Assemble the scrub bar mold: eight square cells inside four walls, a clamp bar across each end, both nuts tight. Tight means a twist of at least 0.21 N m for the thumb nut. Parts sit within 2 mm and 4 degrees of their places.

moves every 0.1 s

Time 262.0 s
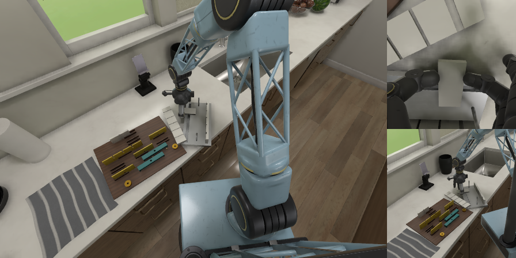C557 R487680400501600501507499600037t500469658i530595676m500529660r470594677e527522337

hold
R499502500
hold
hold
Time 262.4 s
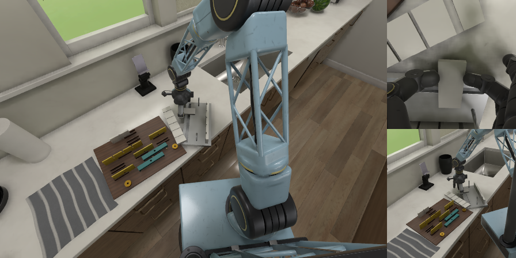C557 R487680400501600501507499600037t500469658i530595676m500529660r470594677e527523337

hold
Rt500502499m500497499
Rt500501500m500499500
Rt500499500m500501500
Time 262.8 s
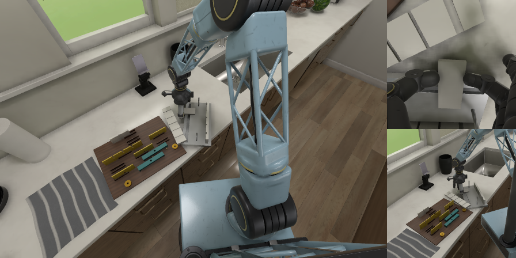C557 R487680400501600501507499600037t500469658i530595676m500529660r470594677e527523337

hold
Rt500498500m500502500
Rt500498500m500502500
Rt500495501i500502499m500505501r500502499
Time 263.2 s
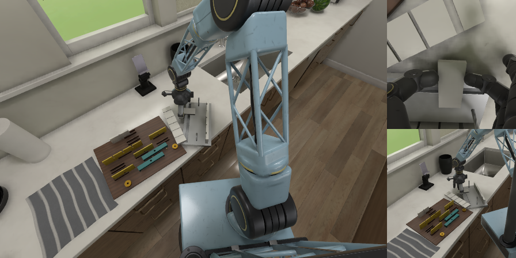C557 R487681400500600501507499600040t500467658i530595676m500531660r470594677e527523337

Rt500494502i500515492m500506503r500516492
Ri500520489r500523487
Ri500520488r500522486
Rt500498501i500517488r500515488
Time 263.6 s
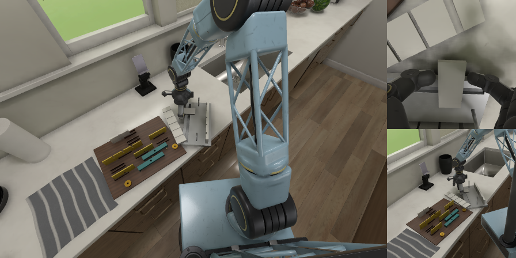C557 R487681400500600501507499600051t500462660i530614665m500536663r470616664e527523337

Ri500511491r500509492
Ri500508494r500509492
Rr500509492
Rr500505496
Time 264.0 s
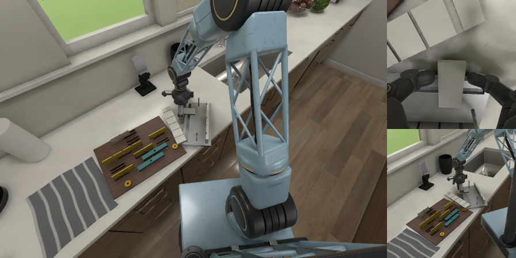C557 R487681400500600501507499600051t500461661i530624657m500536663r470622659e527523337

Rr500504496
Rr500502498
hold
R499501500
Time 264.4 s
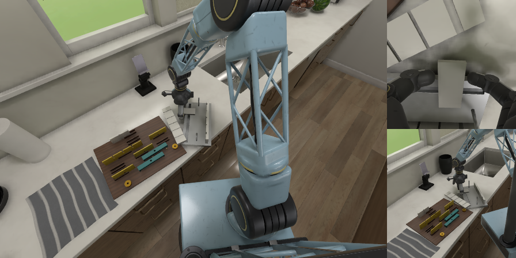C557 R487681400500600501507499600051t500461660i530624657m500536663r470625657e527523337

R499502500
R499504500
R500505500
R500506500
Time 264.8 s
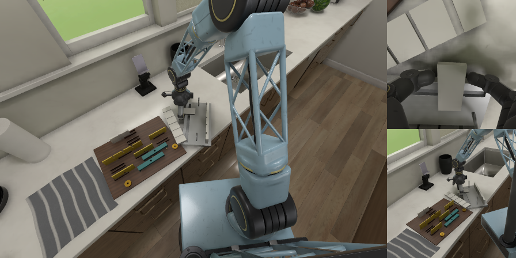C557 R486682400500600501507499600052t500461660i530624657m500536663r470625657e526524338

R500506500
R500505500
hold
hold
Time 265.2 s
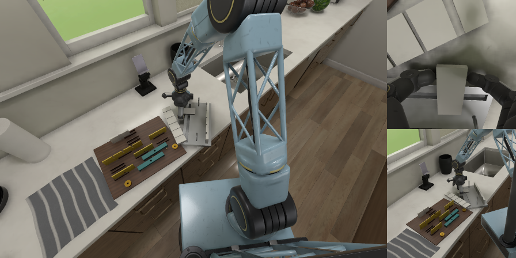C557 R486684401500600501507499600052t500461660i530624657m500536663r470625657e526525339

hold
Rt500503497m500498497
Rt500507497m500494497
Rt500510498m500491498
Rt500510499m500489499
Rt500497502m500498499
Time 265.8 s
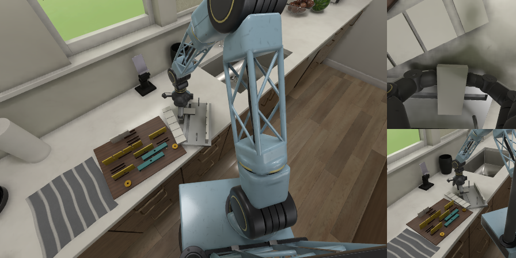C557 R486684400500600501507499600041t500468659i530624657m500531661r470625657e526525339

Rt500499500i500497502m500492496r500496504
Rt500504498i500493506m500486493r500493506
Rt500508497i500493506m500485493r500493506
Ri500492506m500487495r500492506
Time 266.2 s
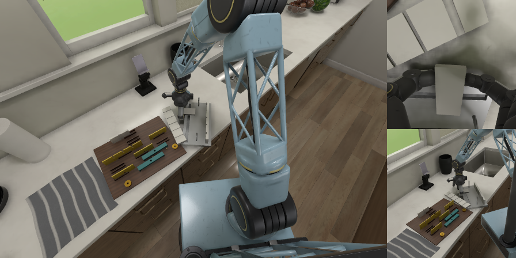C557 R486684400500600501507499600040t500465659i530619662m500528659r470619662e526525339

Rt500510495i500492506m500487496r500492506
Ri500492506r500492506
Rt500512494i500492505m500485495r500492505
Ri500492505m500484494r500492505
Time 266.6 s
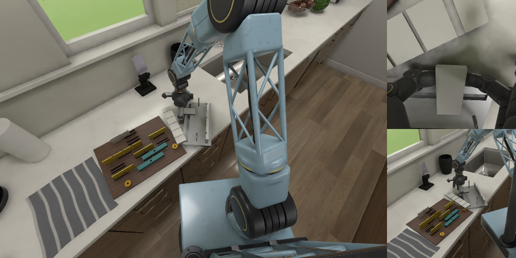C557 R486684400500600501507499600039t500467658i530610668m500529660r470610668e526525339

Rt500510496i500492505m500483494r500492505
R500498500i500492505r500492505
R500496500
R500494500
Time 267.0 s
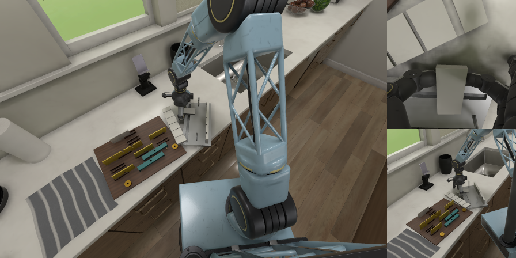C557 R486683400500600501507499600039t500467657i530601674m500529660r470601674e526524339

R500493500
R500491500
R500490500
R500490500
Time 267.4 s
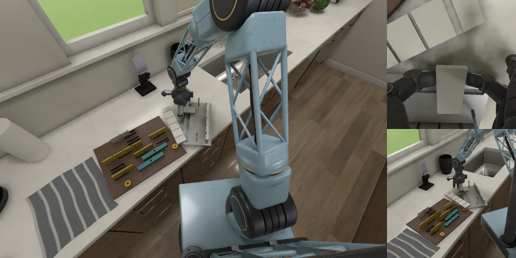C557 R486680401500600501507499600039t500467657i530599675m500529660r470600675e527523337

R500492500
R500494500
hold
hold
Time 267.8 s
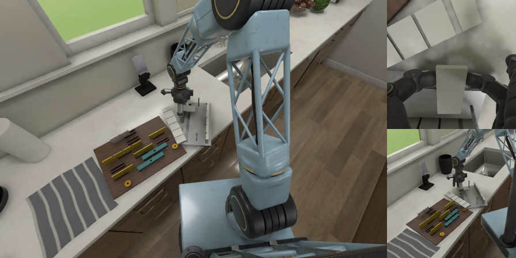C557 R486678401500600501507499600039t500467657i530599675m500529660r470600675e527522335

hold
R500498500
R500495499
R500489498
R501482497
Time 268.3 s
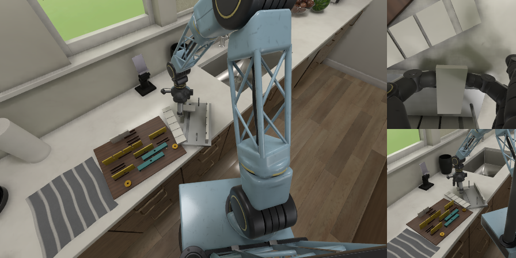C557 R486676400500600501507499600039t500467657i530599675m500529660r470600675e528521334

R502477497500502499500
R504476496499505499500
R506478496499507500500
R508481496500509500500
